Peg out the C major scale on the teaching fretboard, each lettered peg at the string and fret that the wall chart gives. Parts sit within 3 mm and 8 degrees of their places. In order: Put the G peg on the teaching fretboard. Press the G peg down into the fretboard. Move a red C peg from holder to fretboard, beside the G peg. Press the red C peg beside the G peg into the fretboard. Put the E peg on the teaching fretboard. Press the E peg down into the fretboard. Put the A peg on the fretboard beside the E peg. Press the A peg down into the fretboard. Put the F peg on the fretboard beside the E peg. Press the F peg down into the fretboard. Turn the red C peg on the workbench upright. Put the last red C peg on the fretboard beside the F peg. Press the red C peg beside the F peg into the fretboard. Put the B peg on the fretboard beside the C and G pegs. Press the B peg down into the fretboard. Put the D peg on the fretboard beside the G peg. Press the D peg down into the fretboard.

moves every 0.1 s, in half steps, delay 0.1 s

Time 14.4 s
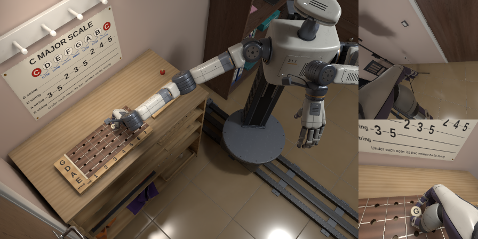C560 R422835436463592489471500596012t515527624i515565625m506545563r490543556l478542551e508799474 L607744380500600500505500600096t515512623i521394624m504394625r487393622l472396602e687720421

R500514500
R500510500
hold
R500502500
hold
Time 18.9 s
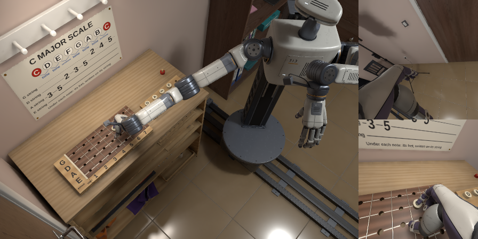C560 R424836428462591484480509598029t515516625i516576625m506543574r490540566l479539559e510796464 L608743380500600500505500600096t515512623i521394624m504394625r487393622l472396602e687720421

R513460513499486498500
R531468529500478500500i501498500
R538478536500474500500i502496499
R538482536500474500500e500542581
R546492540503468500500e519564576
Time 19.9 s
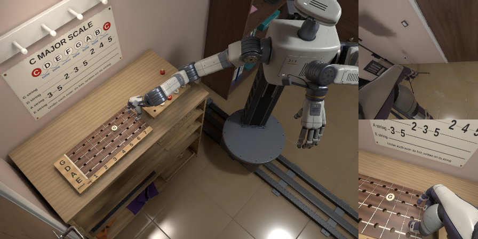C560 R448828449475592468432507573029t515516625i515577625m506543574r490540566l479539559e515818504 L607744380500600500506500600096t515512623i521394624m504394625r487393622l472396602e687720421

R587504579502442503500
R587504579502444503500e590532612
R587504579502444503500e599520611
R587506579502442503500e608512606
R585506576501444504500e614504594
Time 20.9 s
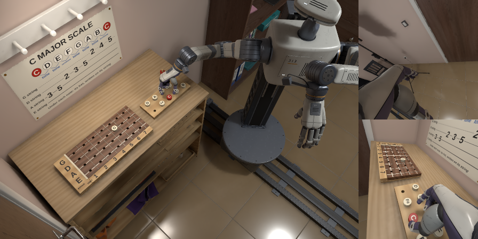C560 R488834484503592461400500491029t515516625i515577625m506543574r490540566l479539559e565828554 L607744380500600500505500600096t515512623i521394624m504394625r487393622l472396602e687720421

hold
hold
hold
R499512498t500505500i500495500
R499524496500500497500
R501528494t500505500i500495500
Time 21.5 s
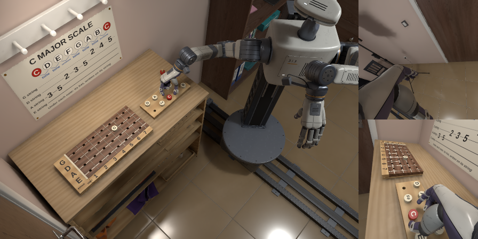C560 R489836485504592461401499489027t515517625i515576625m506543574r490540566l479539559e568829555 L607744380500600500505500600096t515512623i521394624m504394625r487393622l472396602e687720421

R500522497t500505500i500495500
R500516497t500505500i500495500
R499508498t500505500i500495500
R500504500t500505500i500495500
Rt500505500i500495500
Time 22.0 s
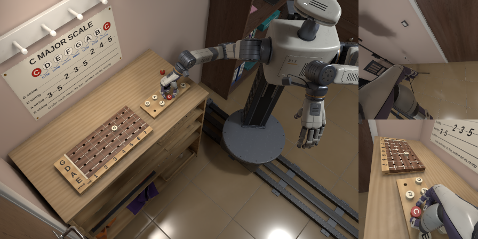C560 R489841484505592461401501489015t515525625i515568625m506543574r490540566l479539559e570830553 L607744380500600500505500600096t515512623i521394624m504394625r487393622l472396602e687720421

Rt500502499i500498499
R500496500t501505498i501494498r500500499l500500499
R500476500t501510497i501490497m500500497r500500497l500500497
R496452498t501512497i501489497
R477436487m500500497r500500497l501500497
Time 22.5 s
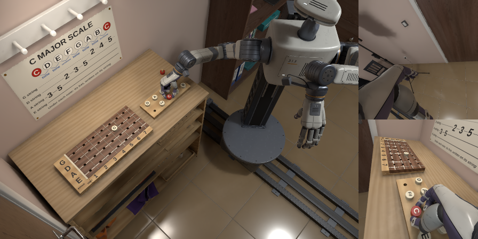C560 R489840484505592461401501489012t515527624i515566625m506543573r490540565l479539558e569830554 L607744380500600500505500600096t515512623i521394624m504394625r487393622l472396602e687720421

R455434474m500500497r500500497
R420452456m500500497r500500497l501501498
R395474443m500500497r500500497l500500498
R383492434
R380498434m500500497r500501497l500500498
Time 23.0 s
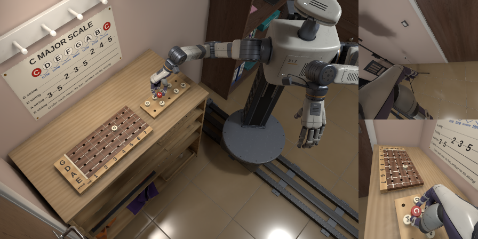C560 R474827476506592461401501489012t515527624i515565625m507544568r490540560l479540554e546824549 L607744380500600500505500600096t515512623i521394624m504394625r487393622l472396602e687720421

R381502435
R382502437500500503500m500500497l500501498e414460438
R381502435m500501498r499501499e417452435
R381502435
R381504435
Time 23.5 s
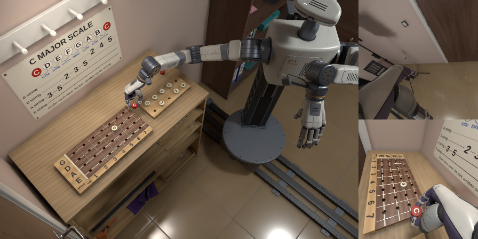C560 R443827459506592461401501488012t515528624i515565625m507544564r490541557l479541552e522815532 L607744380500600500505500600096t515512623i521394624m504394625r487393622l472396602e687720421

R388506438501500502500t500511497m500501499r500501499l500501499
R401514445
R420524456
R452536477
R478538492
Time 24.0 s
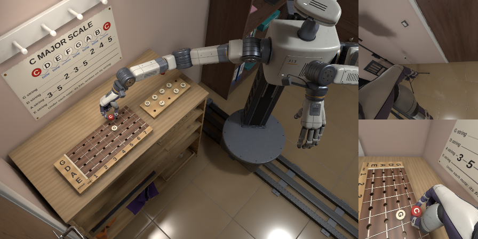C560 R416829444506592462401502488012t515528624i515565625m507545563r490542556l478542551e506799511 L607744379500600500505500600096t515512623i521394624m504394625r487393622l472396602e687720421

R494528499
R500512500
hold
hold
R503504500t500512497i502488497r500501500
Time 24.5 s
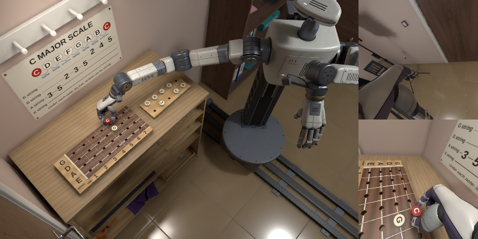C560 R414834443505592461401501488012t515528624i515565625m507545563r490542556l478542551e505799509 L607744380500600500505500600096t515512623i521394624m504394625r487393622l472396602e687720421

R504508502t500513497i502487496
R503510500t501513497
R502512499i502486496
R500514500
R500516500
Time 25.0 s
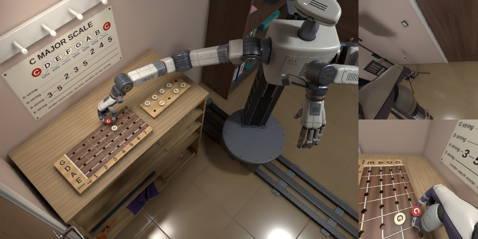C560 R414836442505592461401500488012t514528624i515565625m507545563r490543556l478542551e505800509 L607744380500600500505500600096t515512623i521394624m504394625r487393622l472396602e687720421

hold
hold
hold
Rt500507498i501493498
R501502502t500501500i500500501
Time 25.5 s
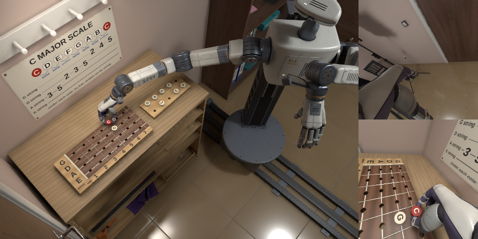C560 R414837442505592461401500488012t515528624i515565625m507545563r490543556l478542551e506801509 L607744380500600500506500600096t515512623i521394624m504394625r487393622l472396602e687720421

Rt500498500i500502500e499496506
R500498500t500496500i500504500
R499476498t500489500i500510499m500499503r500499502l500499501
R503456500i500510500m500499506r500498504l501498505
R514458502510500497500i500506500r500499503l500499504
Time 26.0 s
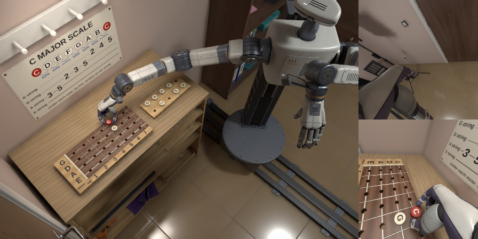C560 R414835442505592461401501488024t515520624i515574625m507545564r490542557l478541551e505800509 L607744380500600500505500600096t515512623i521394624m504394625r487393622l472396602e687720421

R527478502522498493500t500498500m500500506r500499506l501498504
R530494499528498491500m499500505l500499504
R527506499527498489500m499499505r500499505l501500504
R517510499517500492500r500500502
R508512501r500500502
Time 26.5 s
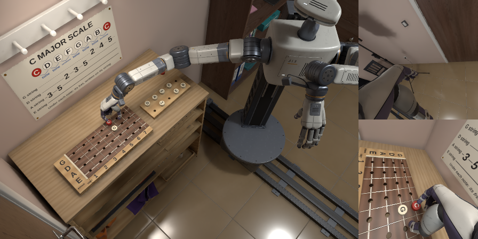C560 R421832443512597479401509488029t515516624i515577625m506544573r490540565l479539558e503794509 L607744380500600500505500600096t515512623i521394624m504394625r487393622l472396602e687720421

R503514500l500500501
R502516499
R502522499
R500530500
R500534500i500501501
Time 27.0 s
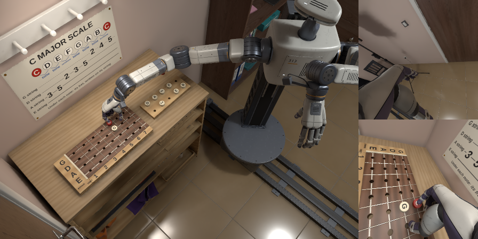C560 R422834443511597480401509488028t515516624i515576625m506543574r490540566l479539560e503794509 L608743380500600500506500600096t515512623i521394624m504394625r487393622l472396602e687720421

R500534500i500502501
R500528500
Re501500502
hold
Ri501503501
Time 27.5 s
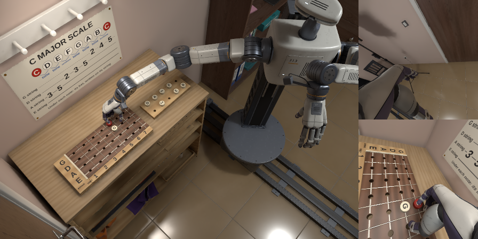C560 R421836443510597480401508488028t515516624i515576625m506543574r490540566l479539560e504795509 L608743380500600500506500600096t515512623i521394624m504394625r487393622l472396602e687720421

Ri501504501
Ri501505501
hold
R501522502i500505501
R502494503i500505501
R509464508i499505501
R540452525496498498500i499502500
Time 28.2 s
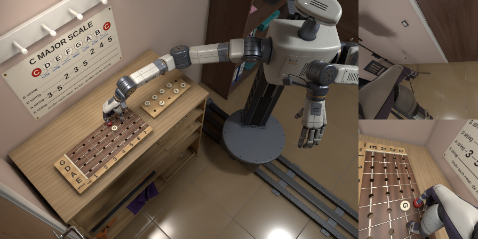C560 R422835443511597480401509488030t515516624i516580626m506543574r490540566l479539560e504795510 L607744380500600500505500600096t515512623i521394624m504394625r487393622l472396602e687720421

R578458551493498501500i499498499
R600480574492502503500i500497499
R606494577492502503500e571574592
R606506575491500502500e580566590
R606508575493500501500
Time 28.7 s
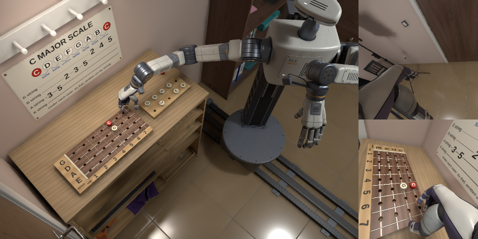C560 R443828457509596475401506488029t515516624i515578625m506543574r490540566l479539560e515809526 L607743380500600500505500600096t515512623i521394624m504394625r487393622l472396602e687720421

R608506573493500501500
R609504575491500502500
R608506573491500502500
R609508575493500501500
R608508573493500501500e624526558
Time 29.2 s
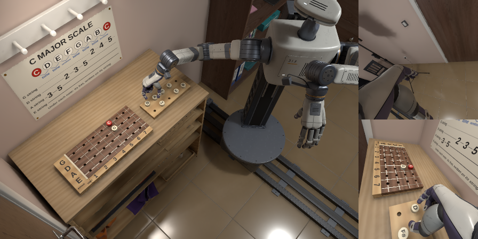C560 R470829476506594468401503489029t515516624i515578625m506543574r490540566l479539560e540823545 L607744380500600500506500600096t515512623i521394624m504394625r487393622l472396602e687720421

R606508572492500503500e633518554
R600510567492500503500e636514541
R587516556494498502500e628510525
R561530539494498499500e605508507
R536538523497500500500
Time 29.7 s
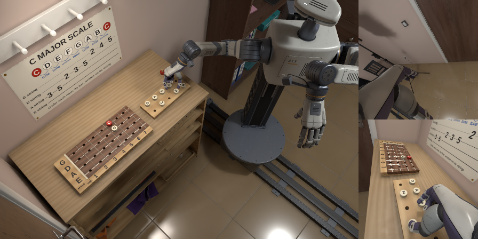C560 R495832493504593462401499489029t515516624i515578625m506543574r490540566l479539560e573828557 L607743380500600500505500600096t515512623i521394624m504394625r487393622l472396602e687720421

R515528509
hold
R500502500
hold
R500502500t500504500i500495500
R499508498499500498500
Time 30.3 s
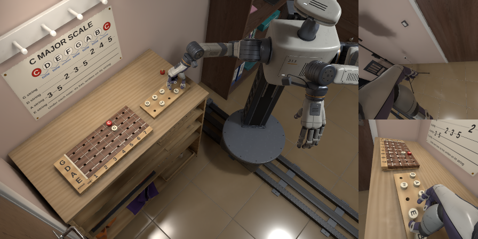C560 R498837495504592461401500489029t515516624i515578625m506543574r490540566l479539560e584829556 L607744380500600500505500600096t515512623i521394624m504394625r487393622l472396602e687720421

R498516497t500504500
R499522496t500504500i500496500e507500499
R500520497t500504500i500496500e508494507
R502514499t500504500i500496500e505488514
R502508499t500504500i500496500e503486513
